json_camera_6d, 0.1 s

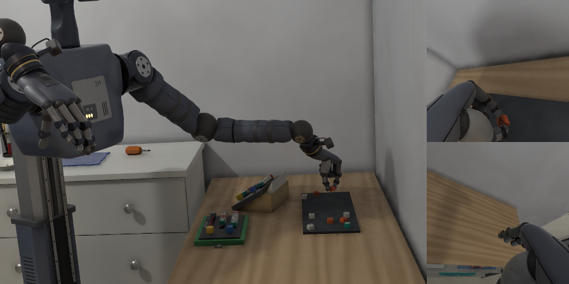R -267 4 1205, 7 98 21, 85 5 -53, 96, tips 15 -12 123, 21 106 124, 4 106 125, -13 107 122, -28 104 102. L 380 141 2140, 8 97 21, -82 18 -55, 5, tips 15 -32 124, 16 -60 125, 6 -44 70, -10 -41 62, -21 -40 56. Base. Camera 675, -7 -98 -21
{"right": {"position": [-0.267, 0.004, 1.205], "rotation": [0.523, -0.214, 0.825, 0.850, 0.049, -0.525], "gripper": 0.096, "thumb": [0.015, -0.012, 0.123], "index": [0.021, 0.106, 0.124], "middle": [0.004, 0.106, 0.125], "ring": [-0.013, 0.107, 0.122], "little": [-0.028, 0.104, 0.102]}, "left": {"position": [0.380, 0.141, 2.140], "rotation": [0.572, 0.131, -0.809, -0.816, 0.183, -0.548], "gripper": 0.005, "thumb": [0.015, -0.032, 0.124], "index": [0.016, -0.060, 0.125], "middle": [0.006, -0.044, 0.070], "ring": [-0.010, -0.041, 0.062], "little": [-0.021, -0.040, 0.056]}, "base": [0.000, 0.000, 0.000]}

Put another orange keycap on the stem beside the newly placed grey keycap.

{"right": {"position": [-0.268, 0.004, 1.205], "rotation": [0.523, -0.214, 0.825, 0.849, 0.048, -0.525], "gripper": 0.096, "thumb": [0.015, -0.012, 0.123], "index": [0.021, 0.106, 0.124], "middle": [0.004, 0.106, 0.125], "ring": [-0.013, 0.107, 0.122], "little": [-0.028, 0.104, 0.102]}, "left": {"position": [0.339, 0.147, 2.110], "rotation": [0.500, 0.145, -0.854, -0.863, 0.164, -0.478], "gripper": 0.000, "thumb": [0.015, -0.036, 0.123], "index": [0.016, -0.056, 0.125], "middle": [0.006, -0.043, 0.070], "ring": [-0.010, -0.041, 0.062], "little": [-0.021, -0.040, 0.056]}, "base": [0.000, 0.000, 0.000]}
